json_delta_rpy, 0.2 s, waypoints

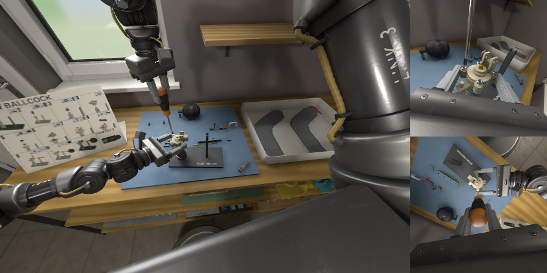R 515 5 1158, -1 -1 -100, -60 80 0, 28. L 488 -10 966, 46 -86 -22, -88 -47 0, 72. Base. Head -16 50. Camera 124 -21 1399, 62 -18 -76, -28 -96 0

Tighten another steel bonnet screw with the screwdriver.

{"right": {"position": {"x": 1.2, "y": -0.1, "z": -0.2}, "rotation": {"roll": 0.2, "pitch": 0.4, "yaw": 29.0}, "grip": 0.00}, "left": {"position": {"x": 0.4, "y": 0.5, "z": -1.4}, "rotation": {"roll": 0.3, "pitch": 0.0, "yaw": 0.1}, "grip": 0.56}}
